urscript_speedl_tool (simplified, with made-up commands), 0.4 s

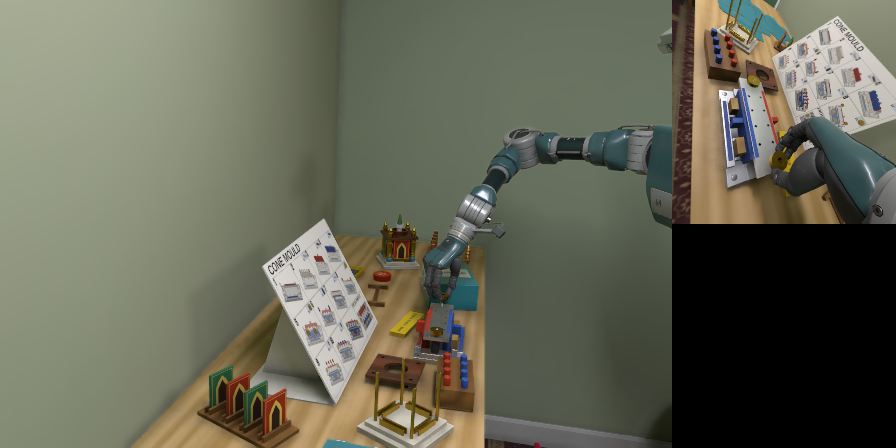R 280 520 1435, 0 100 0, -82 0 -57, 21, tips 15 27 124, 24 64 125, 6 61 125, -10 43 56, -22 42 51. Base. Camera 617, 1 24 97, 100 -3 0

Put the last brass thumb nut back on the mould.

speedl(in_tool([-0.002, 0.002, 0.018, 0.00, 0.00, 0.00]), a=5)
rq_move(239)
set_thumb([0.000, 0.000, 0.000])
set_index([0.000, 0.000, 0.000])
set_middle([0.000, 0.000, 0.000])
set_ring([0.000, 0.000, 0.000])
set_little([0.000, 0.000, 0.000])
set_base([0.000, 0.000, 0.000])
